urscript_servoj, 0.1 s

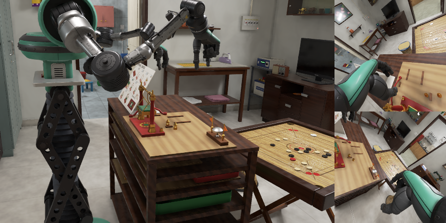R joints 24 54 6 106 74 -91 -18, 461 -359 411, 4 1 -100, 83 55 4, 44, tips 15 6 124, 15 87 126, 6 44 74, -10 40 66, -22 39 60. L joints 64 39 -69 111 30 -109 99, 494 164 325, 9 2 -100, -72 -68 -8, 38, tips 15 -20 124, 24 -73 125, 6 -74 125, -10 -40 66, -22 -40 59. Torso joints 459. Base. Camera -61 -1365 563, 35 89 -29, 94 -35 3
servoj([0.4234, 0.9373, 0.1107, 1.8459, 1.2870, -1.5821, -0.3123]) # right
rq_move(137) # right
set_thumb([0.015, 0.006, 0.124]) # right
set_index([0.015, 0.087, 0.126]) # right
set_middle([0.006, 0.044, 0.074]) # right
set_ring([-0.010, 0.040, 0.066]) # right
set_little([-0.022, 0.039, 0.060]) # right
servoj([1.1158, 0.6852, -1.1956, 1.9395, 0.5241, -1.9029, 1.7298]) # left
rq_move(153) # left
set_thumb([0.015, -0.020, 0.124]) # left
set_index([0.024, -0.073, 0.125]) # left
set_middle([0.006, -0.074, 0.125]) # left
set_ring([-0.010, -0.040, 0.066]) # left
set_little([-0.022, -0.040, 0.059]) # left
set_torso([0.459])
set_base([0.000, 0.000, 0.0000])

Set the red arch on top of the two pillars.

servoj([0.4192, 0.9673, 0.1741, 1.7871, 1.2741, -1.5722, -0.2888]) # right
rq_move(136) # right
set_ring([-0.009, 0.040, 0.066]) # right
set_little([-0.021, 0.039, 0.060]) # right
servoj([1.1019, 0.6458, -1.2149, 1.8695, 0.5265, -1.9710, 1.8492]) # left
set_index([0.024, -0.074, 0.126]) # left
set_ring([-0.009, -0.040, 0.066]) # left
set_little([-0.021, -0.040, 0.059]) # left
set_base([0.000, 0.000, -0.0001])
